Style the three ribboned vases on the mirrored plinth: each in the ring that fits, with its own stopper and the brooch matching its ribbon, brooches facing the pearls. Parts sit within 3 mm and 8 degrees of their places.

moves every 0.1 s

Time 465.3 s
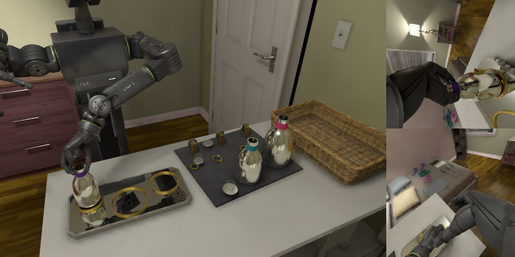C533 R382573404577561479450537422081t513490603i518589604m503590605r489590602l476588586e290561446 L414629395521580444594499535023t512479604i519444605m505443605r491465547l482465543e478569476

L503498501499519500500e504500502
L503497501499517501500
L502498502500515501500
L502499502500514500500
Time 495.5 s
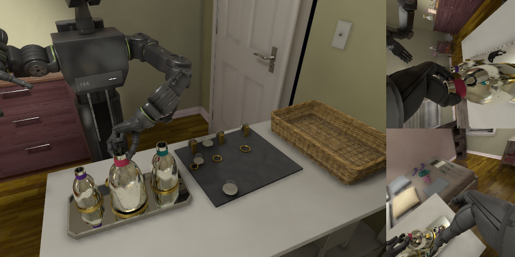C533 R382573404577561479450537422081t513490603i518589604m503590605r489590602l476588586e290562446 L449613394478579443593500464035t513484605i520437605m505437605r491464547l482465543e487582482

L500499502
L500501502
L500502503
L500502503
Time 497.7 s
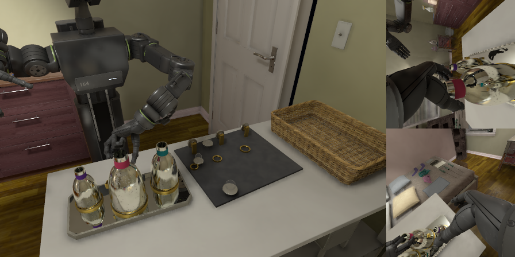C533 R382573404577561479450537422081t513490603i518589604m503590605r489590602l476588586e290562446 L448616394484579441597501474063t512499605i520423605m505423605r491466552l482467547e489584484

L499499502500487500500r500500504l500500503
L499499502500487500500r500500502e510495508
L499499502500487500500r500500502l501501502
L499498502500488500500
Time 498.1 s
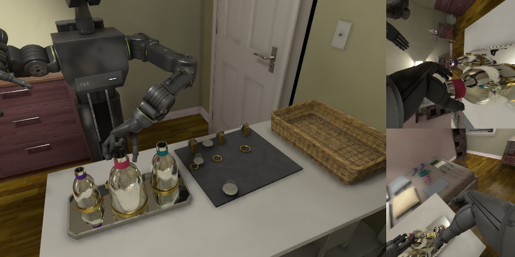C533 R382573404577561479450537422081t513490603i518589604m503590605r489590602l476588586e290562446 L448616394493579440599500489064t512499605i520422605m505422605r491466555l482467549e493583487

L499498501500488500500
L499499501500488500500
L498499501499486500500
L498499502499484500500
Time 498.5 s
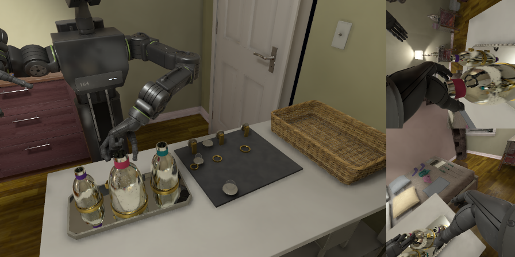C533 R382573404577561479450537422081t513490603i518589604m503590605r489590602l476588586e290562446 L448616394503579439600500505064t512499605i520422605m505422605r491466555l482468550e495581489

L498499502500481500500
L498499502500479500500e503477503
L498498501500478500500
L498498501500477500500
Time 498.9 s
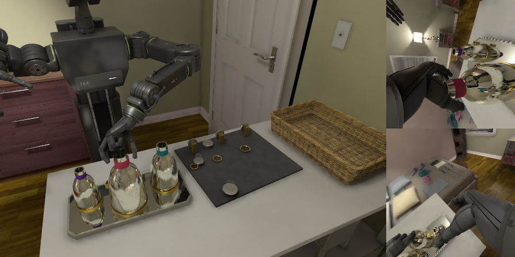C533 R382573404577561479450537422081t513490603i518589604m503590605r489590602l476588586e290561446 L448616394518579442596500530064t512499605i520422605m505422605r491466555l482468550e497574490

L498499501500477501500e492471495
L498499501500477501500
L498499501500478500500
L498498501500480500500
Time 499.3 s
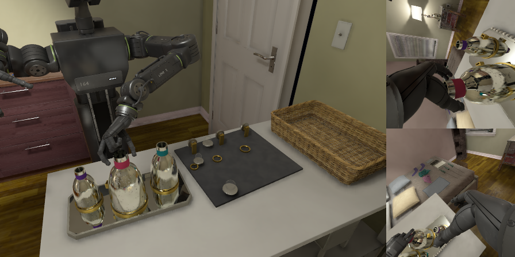C533 R382573404577561479450537422081t513490603i518589604m503590605r489590602l476588586e290561446 L448616394533579449584500554064t512499605i520422605m505422605r491466555l482468550e494565489

L499498500500483500500
L499499500500485501500
L499499501500487500500
L499499501500487500500
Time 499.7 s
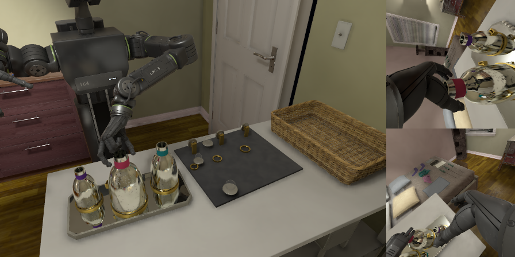C533 R382573404577561479450537422081t513490603i518589604m503590605r489590602l476588586e290561446 L447616394541580456574500568064t512499605i520422605m505422605r491466555l482468550e492565487

L499499501500487500500
L499499501500487500500
L499499501500488500500
L499499500500488500500
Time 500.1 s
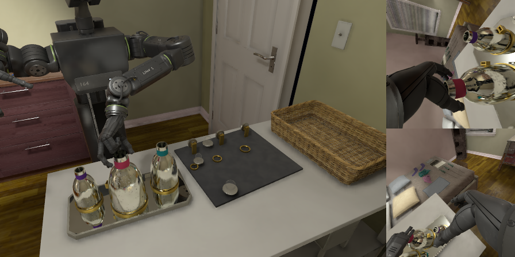C533 R382573404577561479450537422081t513490603i518589604m503590605r489590602l476588586e290561446 L447616394547580462563500578064t512499605i520422605m505422605r491466555l482468550e489565484

L500499500500488500500
L500499501500488500500
hold
L500499501499495499500
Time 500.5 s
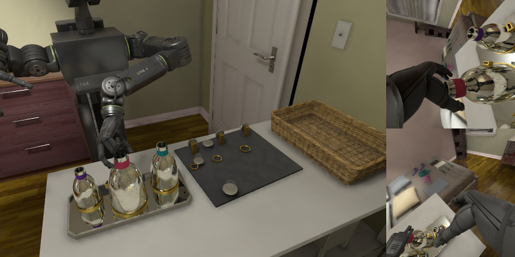C533 R382573404577561479450537422081t513490603i518589604m503590605r489590602l476588586e290561446 L447616394551580468553500585064t512499605i520422605m505422605r491466555l482468550e487565482

hold
hold
L500499502500500500500
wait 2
Lt501496500i500507500m500506500
